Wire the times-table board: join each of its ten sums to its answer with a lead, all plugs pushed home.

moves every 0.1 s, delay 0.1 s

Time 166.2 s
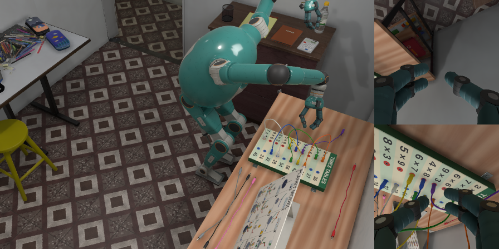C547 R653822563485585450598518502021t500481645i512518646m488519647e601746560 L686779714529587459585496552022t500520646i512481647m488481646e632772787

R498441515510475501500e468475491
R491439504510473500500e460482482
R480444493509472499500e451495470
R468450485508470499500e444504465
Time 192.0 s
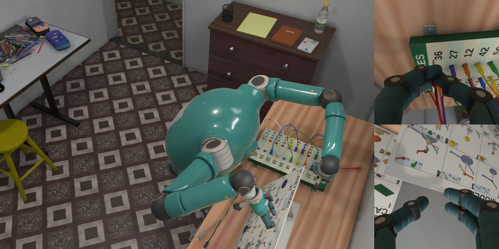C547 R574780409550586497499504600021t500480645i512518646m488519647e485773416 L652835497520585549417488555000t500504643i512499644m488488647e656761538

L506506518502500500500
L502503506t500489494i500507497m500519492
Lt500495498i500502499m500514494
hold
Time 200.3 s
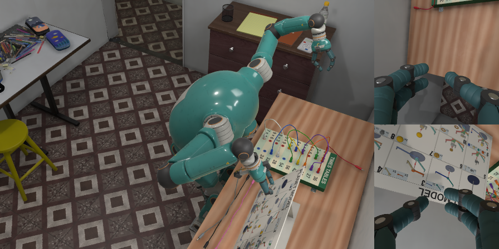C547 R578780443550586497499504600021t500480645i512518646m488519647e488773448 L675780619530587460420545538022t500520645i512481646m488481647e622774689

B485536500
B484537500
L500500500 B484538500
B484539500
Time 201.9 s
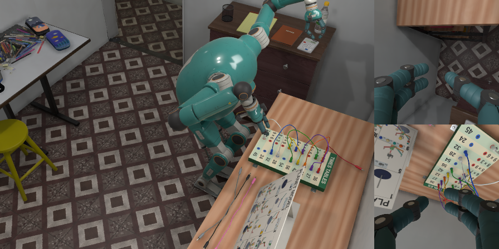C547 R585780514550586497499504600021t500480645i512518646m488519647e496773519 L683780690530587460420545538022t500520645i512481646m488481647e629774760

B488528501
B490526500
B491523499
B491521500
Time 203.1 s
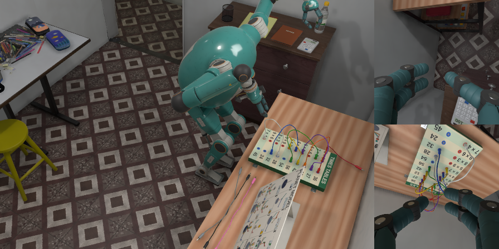C547 R588780539550587497499504600021t500480645i512518646m488519647e499773546 L685780715530586460419545538022t500520645i512481646m488481647e631774786

R513503499501503499500
R529505499503508499500
R546509498506517498500
R558512497510527496500
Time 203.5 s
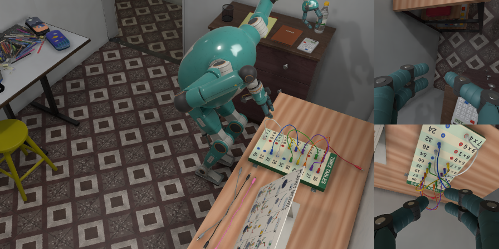C547 R596781538551586495509501600021t500480645i512518646m488519647e502770544 L685780714530587460420546538022t500520645i512481646m488481647e631774786

R562512497512532494500
R561510497513534493500
R559508497513536491500
R558505497514537490500
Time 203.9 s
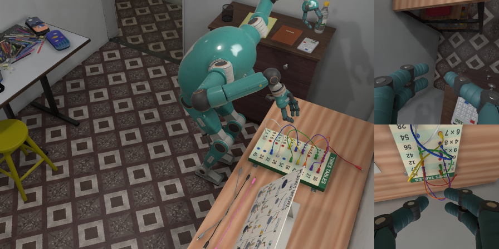C547 R623786536552584485553481582021t500480645i512518646m488519647e520761536 L685780714530587460419545538022t500520645i512481646m488481647e631774786

R557503497515537488500e550488493
R555502497515537487500
R554501497515536486500
R554504497515536484500
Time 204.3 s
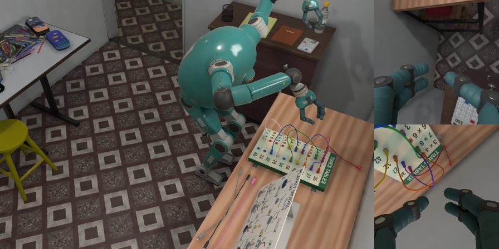C547 R648788534554579473582456536021t500480645i512518646m488519647e542756533 L685780714530587460420545538022t500520645i512481646m488481647e631774786

R553506497516536483500
R552509497516535482500e548500508
R552513497516534480500e547503510
R551517497516533479500
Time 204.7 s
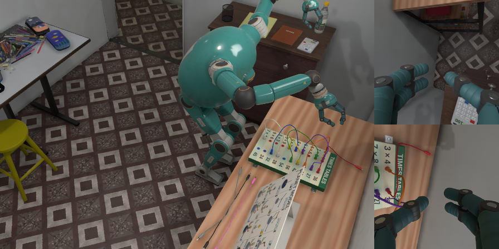C547 R671791533556573461572434479021t500480645i512518646m488519647e564756535 L685780714530587460419545538022t500520645i512481646m488481647e631774786

R548525497516532479500
R544532497516531478500
R538540497516530476500
R532548498516529476500e532532510
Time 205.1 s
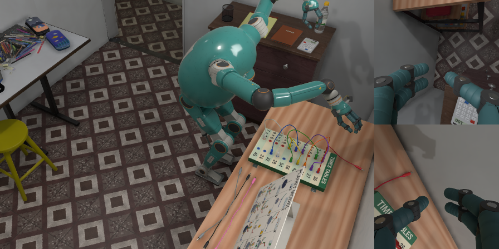C547 R692803531557565451528428437021t500480645i512518646m488519647e584763540 L685780714530587460419545538022t500520645i512481646m488481647e631774786

R524555498516527476500e527536510
R518560499515524476500e520542508
R514564498513521479500e516547509
R513563498510517482500e516546513
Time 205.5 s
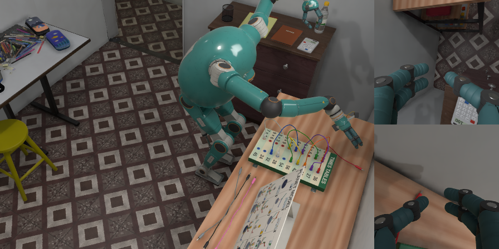C547 R702828530558557442476443421021t500480645i512518646m488519647e596779544 L685779714530586460420546538022t500520645i512481646m488481647e632774786

R510549497506510489500
R506529497
R502513498
hold
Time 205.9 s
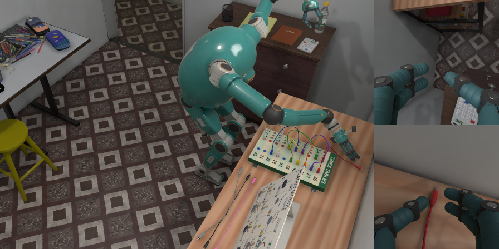C547 R705846529558554439460453421021t500480645i512518646m488519647e602794549 L685780714530587460419545538022t500520645i512481646m488481647e631774786

hold
hold
R500500500
R502502497t500501500m500499500
R506507493t500507498i500496499m500495498
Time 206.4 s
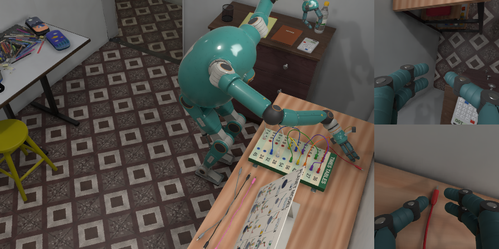C547 R706846529558554439460453421021t500480645i512518646m488519647e602795549 L685780714530587460419545538022t500520645i512481646m488481647e631774786

R508510490t500502500i500499500m500498500
R507511490t500507497i500494498m500494498
R505511493t500499501i500499501m500499501
R504510495t500503499i500498499m500498499
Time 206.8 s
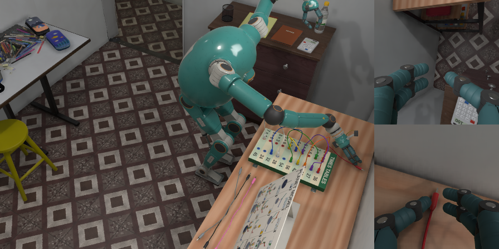C547 R708850525558554439460453421014t500484644i512516646m488516646e604798551 L685780714530587460419545538022t500520645i512481646m488481647e631774786

R503510497t500499502i500500501m500499501
R501509499t500502501i500497501m500497501
R500508500t500502501
R500507500t500503500i500496500m500496500
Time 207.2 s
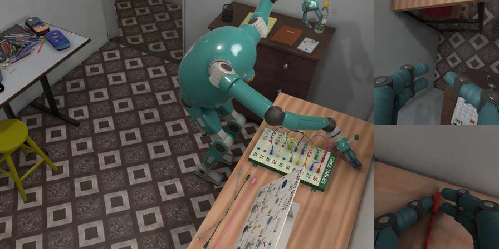C547 R710854524558554439460453421010t500486645i512514646m488513646e605800553 L685780714530587460419545538022t500520645i512481646m488481647e631774786

R499507499t500503501i500495500m500494500
R498507498t500500502i500495500m500499500e501499500
R498507498t500496501i500495500
Ri500495500
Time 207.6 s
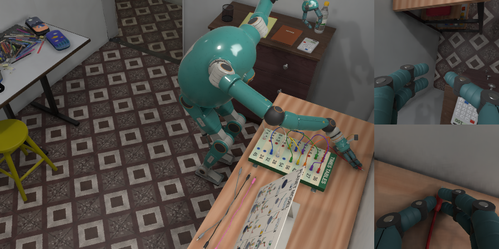C547 R710855524559553439460454421002t500492645i512509647m488513648e605801553 L685780715530586460420546538022t500520645i512481646m488481647e631774786

R499507498501501501500t500504499i500496498m500491497
Rt500511496i500493496m500486495
Rt500515494i500490494m500483493
Rt500513494m500482493
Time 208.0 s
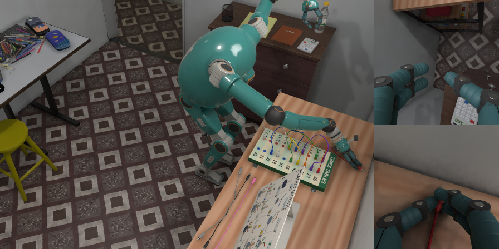C547 R710855524558553439459454421000t500493644i512504645m488513648e606801554 L685780715530586460420546538022t500520645i512481646m488481647e631774786

Rm500481492
R498496499500500501500t500516491i500490495m500477490
R499480500t500517490i500489494m500476489
R500457502497497507500t500516491i500491495m500479491
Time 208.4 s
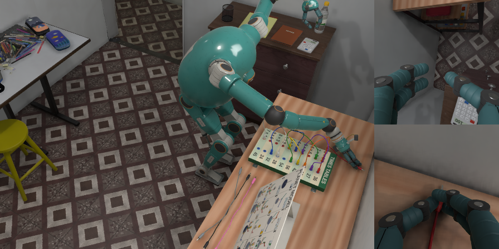C547 R710855524558554439460453421000t500494643i512501644m488512648e605800553 L685780714530587460419545538022t500520645i512481646m488481647e631774786

R497440505493492518500t500510495i500496498m500485494e501456496
R492437510490488527500t500507497i500498499m500487495e503450501
R486441514489486532500e504453506
R479453521490484535500t500510495i500496498m500484493e505459509
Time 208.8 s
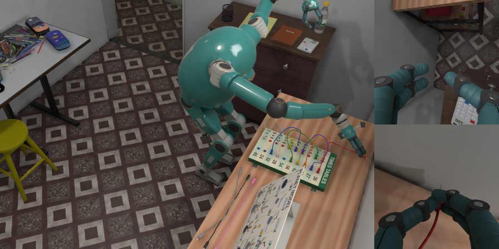C547 R708832526551561439481439423000t500495643i512502644m488512648e606784552 L685780714530586460420546538022t500520645i512481646m488481647e631774786

R471465528491482537500t500512494i500494497m500483492
R466478533492480537500t500514492i500492496m500481491
R463488536494479537500t500516491i500490495m500479490
R462497537496479537500t500518490i500489494m500477489
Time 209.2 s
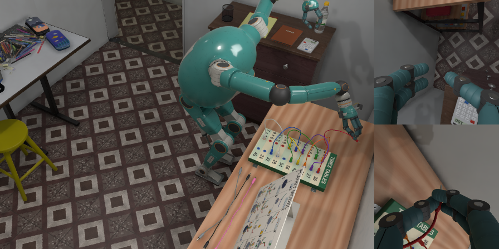C547 R696816538530575441537434434000t500495643i512502644m488512648e606769554 L685780714530587460419545538022t500520645i512481646m488481647e631774786

R463503537498478537500e506487511
R463510537500478537500i500489494
R463517537502478535500m500476488
R465528522504478534500t500516491
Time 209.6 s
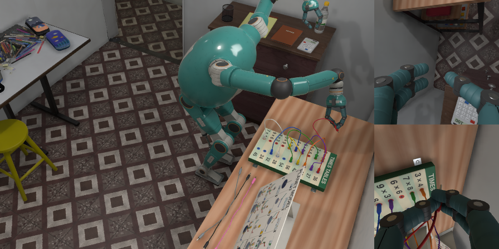C547 R678816555505583445584467457000t500497643i512501644m488512648e608763558 L685780714530586460420546538022t500520645i512481646m488481647e631774786

R468537495505480531500
R469538469505484525500t500514492i500491495m500478489
R468532451504490516500t500508496i500495498m500483492e478511473
R472523452503495508500t500504498i500499499m500486494
